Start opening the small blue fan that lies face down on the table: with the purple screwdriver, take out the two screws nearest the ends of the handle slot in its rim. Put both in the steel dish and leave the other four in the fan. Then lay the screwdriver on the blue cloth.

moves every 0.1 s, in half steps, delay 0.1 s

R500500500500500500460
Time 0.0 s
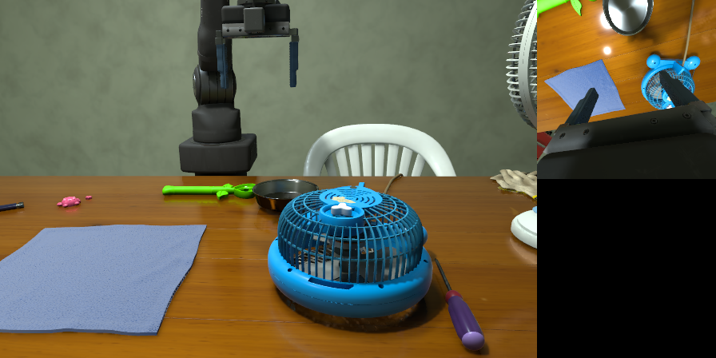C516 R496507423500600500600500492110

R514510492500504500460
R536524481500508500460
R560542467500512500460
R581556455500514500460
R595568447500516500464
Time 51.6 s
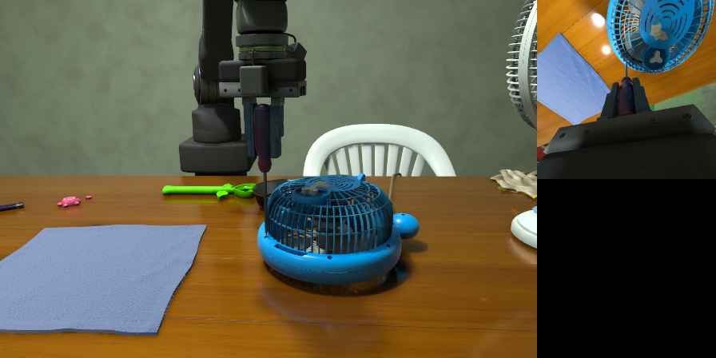C516 R498529384500600500586500448023

R502500499500618500500
R499500498500618500500
R499498498500618500500
R499500498500618500500
R500500500500618500500
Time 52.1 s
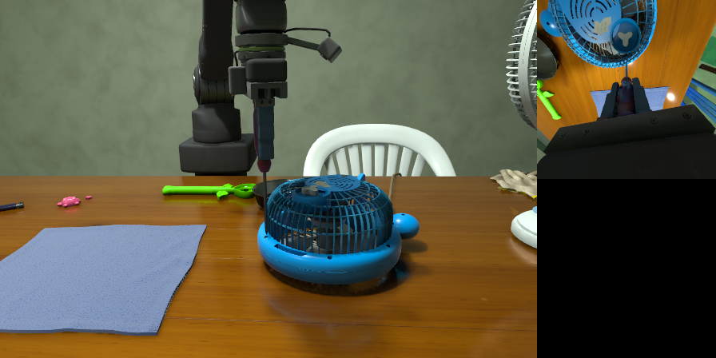C516 R498529383500600501494501400023

R499500498500620500500
R499498498498616501500
R499500498500610500500
R500500500500596500500
R500500500500556500500
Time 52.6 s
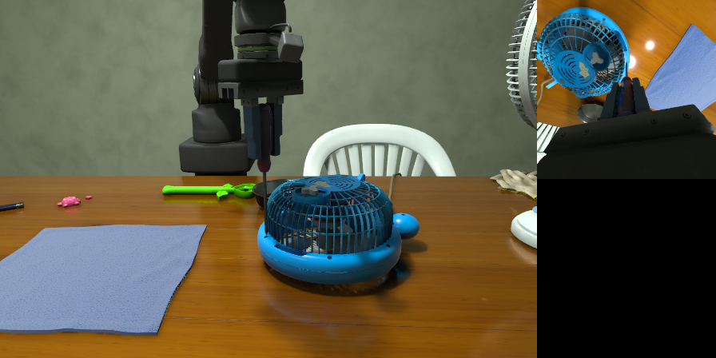C516 R498529383501600500412501452023

R500498500500520500500
R500500500500504500500
R500500500
hold
R500500500
R500506500
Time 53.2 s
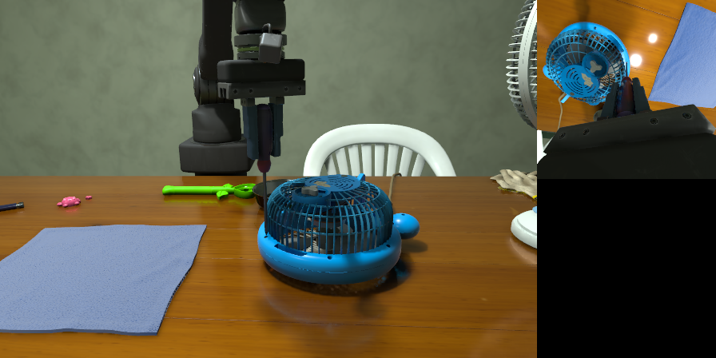C516 R498529383500600500408500461023

R500512503
R499512506
R498510507500494500500
R498510507501462502500
R499510506503424500500
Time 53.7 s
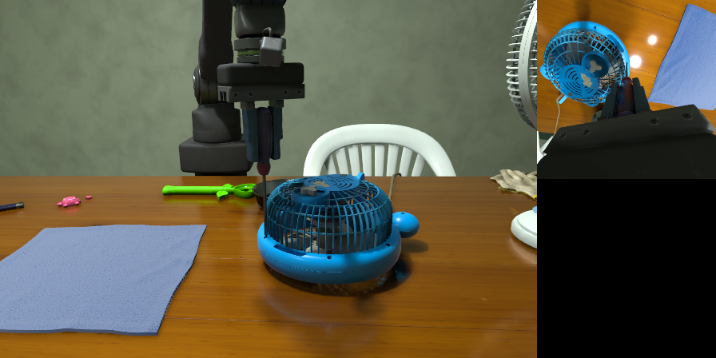C516 R498531384500600499413500451023

R502506503503398500500
R502506503503384500500
R501508504503378500500
R501508504503380500500
R501508504503380500500
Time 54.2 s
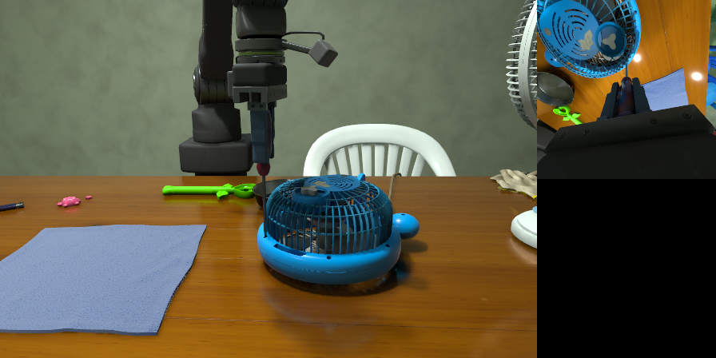C516 R498531384500600499485499401023

R501508504503380500500
R501508504504378499500
R501508504504380499500
R499508506504380499500
R499508506504380499500
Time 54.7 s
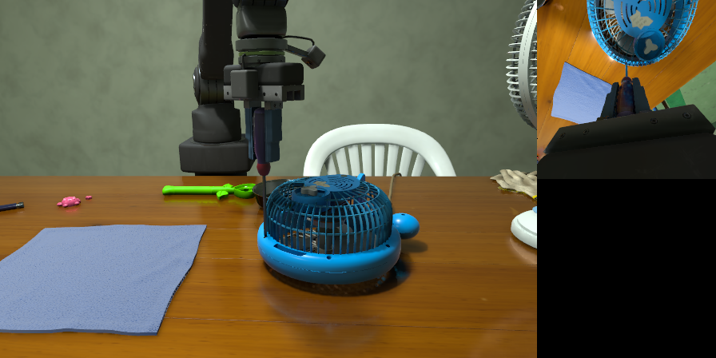C516 R498530384500600498586499449023

R498508504504378499500
R498508504504380502500
R498508504504378502500
R498508504504378502500
R498508504504378502500
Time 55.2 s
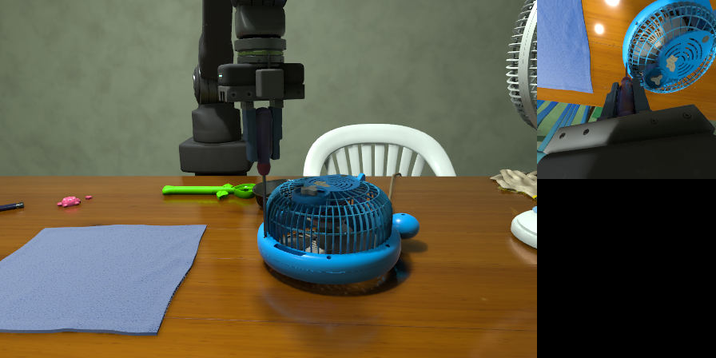C516 R498530384500600498585501553023

R498508504504378502500
R500508503504378502500
R498508504504378502500
R500508503503380500500
R500508503503378500500
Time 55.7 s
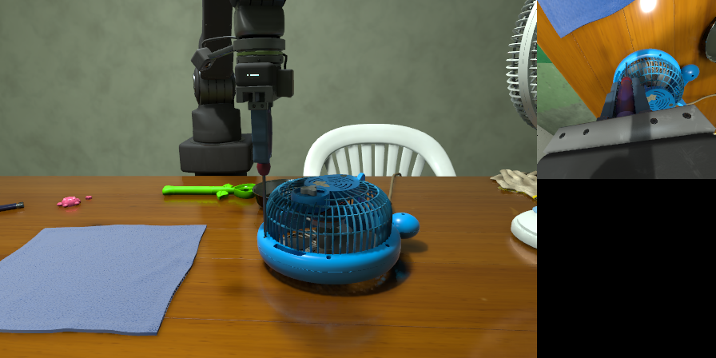C516 R498530384501600498492502600023

R498508501504378502500
R500508503503378500500
R500508503503380500500
R501508502501382502500
R501508502501390502500
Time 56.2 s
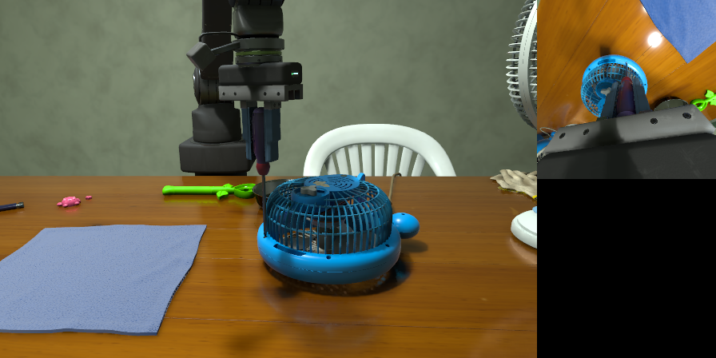C516 R498530384501600499412501548023

R501508502503406500500
R502504499503440500500
R503502498
R502502499
R502502499500498500500
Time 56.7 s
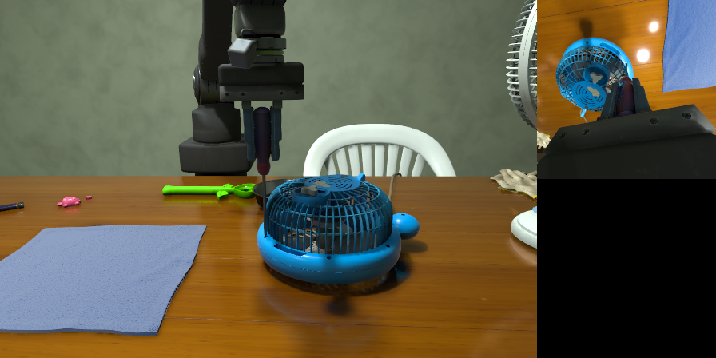C516 R498530383500600500400500495023

hold
hold
R500496500
R498490501499506498500
R498490501500540500500
R498494501500576500500
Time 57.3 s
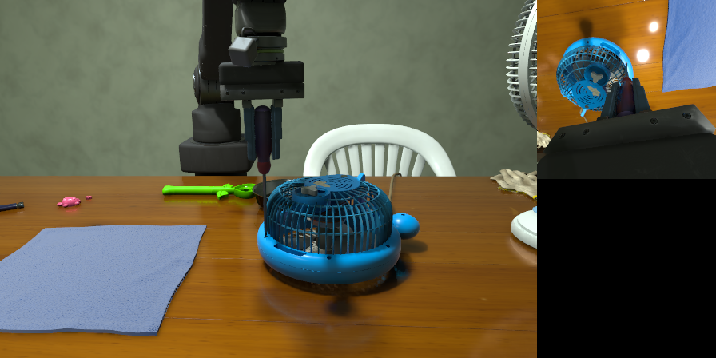C516 R498529383500600500400500495023

R500498500500600500500
R498498501500614500500
R500500500500618500500
R498500501500620500500
R501500502500618500500
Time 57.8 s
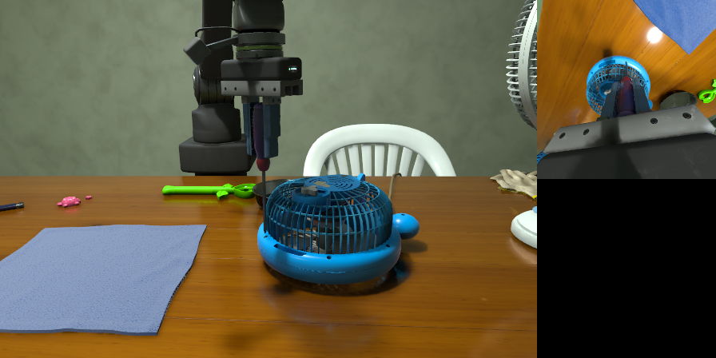C516 R498529383500600500443500582023

R501500502503618500500
R501500502503620500500
R498500501500620500500
R501498502500620500500
R501500502500620500500
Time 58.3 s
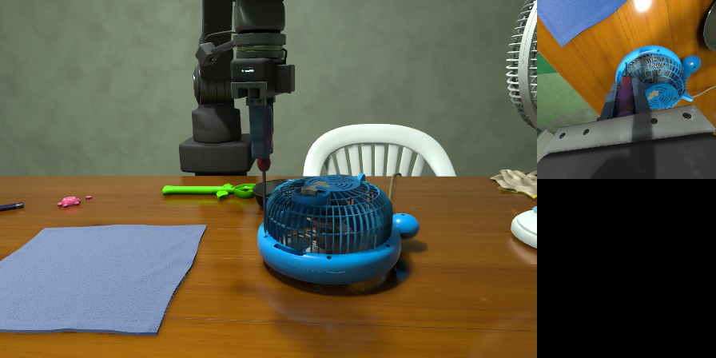C516 R498529384500600500545500589023

R500502500500620500500
R500500500500618500500
R502500499500618500500
R503500500500616500500
R503500500500620500500
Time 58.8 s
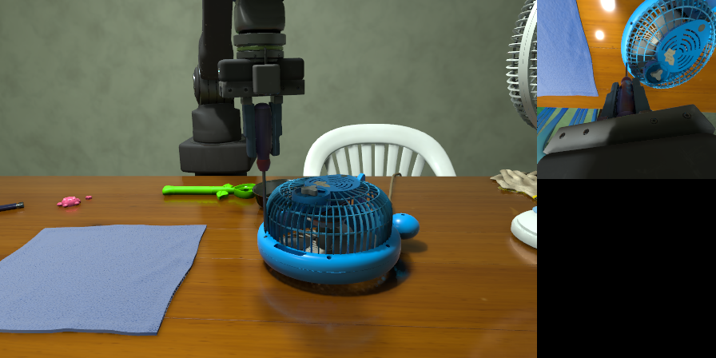C516 R498529384500600500599500512023

R500498500500618500500
R500498497500618500500
R500500497500620500500
R502500499500618500500
R500500500500618500500
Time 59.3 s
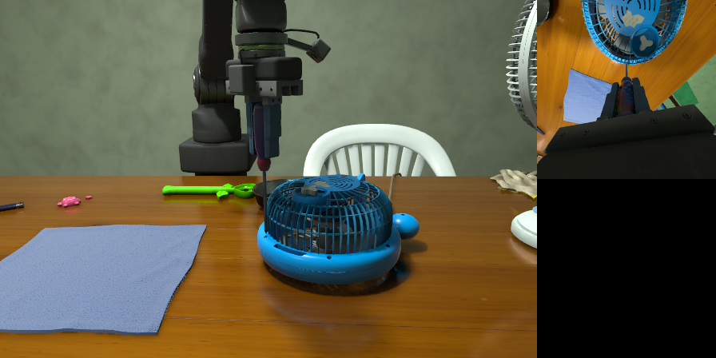C516 R498529384500600500547500412023

R499498498500620500500
R499500498500620500500
R499500498500620500500
R499500498500618500500
R499498498500610500500
